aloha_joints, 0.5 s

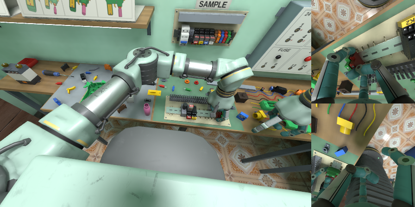R joints 107 84 -99 130 -123 117 7, 325 -402 80, 0 0 -100, -100 1 0, 78, tips 0 26 105, 50 29 147, -50 29 147. L joints 88 -17 -91 78 -121 95 157, 391 -239 22, -1 -17 -99, -1 99 -17, 45, tips 0 -27 107, 30 -13 150, -29 -13 150. Torso joints 251. Base. Head 7 55. Camera 96 6 476, 57 7 -82, 12 -99 0
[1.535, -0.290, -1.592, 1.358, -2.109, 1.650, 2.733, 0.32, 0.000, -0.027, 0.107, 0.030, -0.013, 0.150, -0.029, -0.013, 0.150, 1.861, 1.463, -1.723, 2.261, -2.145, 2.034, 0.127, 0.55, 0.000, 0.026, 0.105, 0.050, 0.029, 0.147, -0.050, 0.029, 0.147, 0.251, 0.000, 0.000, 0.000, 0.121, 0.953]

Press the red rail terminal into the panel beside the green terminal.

[1.534, -0.296, -1.599, 1.349, -2.107, 1.654, 2.728, 0.49, 0.000, -0.027, 0.104, 0.045, -0.022, 0.150, -0.044, -0.022, 0.150, 1.863, 1.464, -1.722, 2.264, -2.145, 2.035, 0.128, 0.55, 0.000, 0.026, 0.106, 0.050, 0.028, 0.147, -0.050, 0.029, 0.147, 0.251, 0.000, 0.000, 0.000, 0.122, 0.953]
